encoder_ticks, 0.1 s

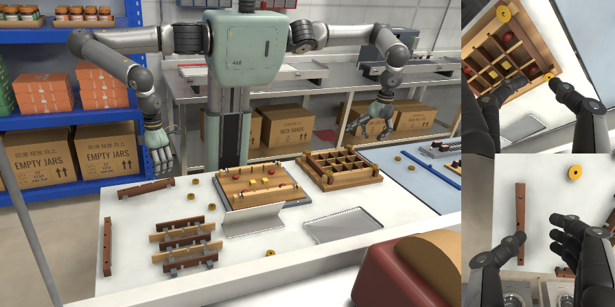R joints 100 95 -118 137 -72 -15 110, 309 -388 114, 10 4 -99, 94 32 11, 31, tips 0 -26 145, 23 24 147, 0 24 147, -23 24 147. L joints 132 85 -138 119 -83 0 -6, 377 454 172, 0 0 -100, 62 78 0, 28, tips 0 24 145, 23 -101 131, 0 -22 147, -23 -103 129. Torso joints 782. Base. Camera 1252 -459 713, -81 29 -50, 31 95 4
3189,3131,710,3607,1226,1876,3303,31,0,-26,145,23,24,147,0,24,147,-23,24,147,3555,3013,478,3406,1102,2053,1985,28,0,24,145,23,-101,131,0,-22,147,-23,-103,129,782,0,0,2048

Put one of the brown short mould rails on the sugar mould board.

3164,3181,706,3566,1241,1864,3306,32,0,-26,145,23,24,147,0,24,147,-23,24,147,3554,3011,477,3405,1103,2053,1985,28,0,24,144,23,-103,128,0,-22,147,-23,-103,129,782,0,0,2048
